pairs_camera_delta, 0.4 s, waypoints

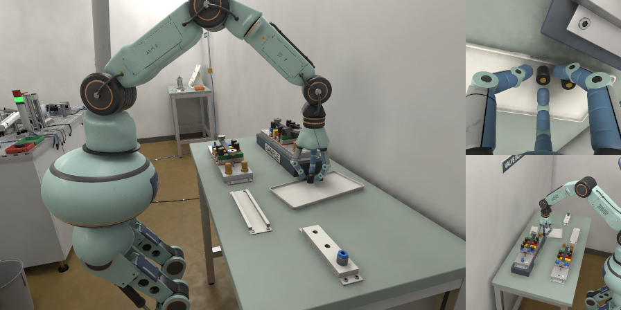R 236 57 833, 4 93 36, 99 -9 11, 32, tips 0 -24 146, 21 12 147, -21 12 147. Base. Camera 390, -4 -93 -35

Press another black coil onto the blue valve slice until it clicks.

position x=+0 y=+4 z=+1 grip=-5 thumb thumb_x=+0 thumb_y=+4 thumb_z=+0 index index_x=-4 index_y=-3 index_z=+0 middle middle_x=+4 middle_y=-2 middle_z=+0 | base forward=+0 left=+0 turn_left=+0.0
